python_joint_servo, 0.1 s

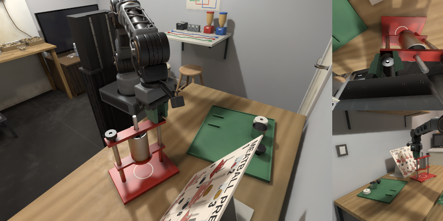R joints 32 31 70 0 78 155, 509 -284 218, 1 0 -100, -12 -99 0, 27. Torso joints 476. Base. Camera 811 -605 545, -52 62 -58, 78 62 -4
arm.servo_j([0.566, 0.550, 1.224, 0.005, 1.364, 2.700])
arm.gripper.move(0.027)
torso.move(0.476)
base.move(0.000, 0.000, 0.000)

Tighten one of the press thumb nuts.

arm.servo_j([0.567, 0.551, 1.220, 0.013, 1.364, 2.876])
arm.gripper.move(0.039)
